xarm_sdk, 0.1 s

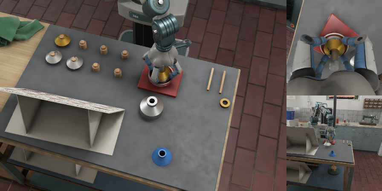R 435 159 83, 0 0 -100, 98 -21 0, 69, tips 0 -44 158, 44 0 158, 0 44 157, -44 0 157. Base. Camera 1201 278 1238, -48 -12 -87, -25 97 0
arm.set_servo_cartesian([434.7, 158.9, 83.3, -179.9, 0.2, 77.7])
arm.set_gripper_position(364)
arm.move_thumb(0.0, -43.9, 157.7)
arm.move_index(43.8, 0.0, 157.5)
arm.move_middle(0.0, 43.7, 157.4)
arm.move_ring(-43.6, 0.0, 157.2)
base.move(0.0, 0.0, 0.0)

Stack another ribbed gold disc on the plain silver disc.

arm.set_gripper_position(410)
arm.move_thumb(0.0, -48.7, 157.8)
arm.move_index(48.2, 0.0, 157.5)
arm.move_middle(0.0, 48.2, 157.4)
arm.move_ring(-48.3, 0.0, 157.2)
base.move(0.1, 0.0, 0.0)
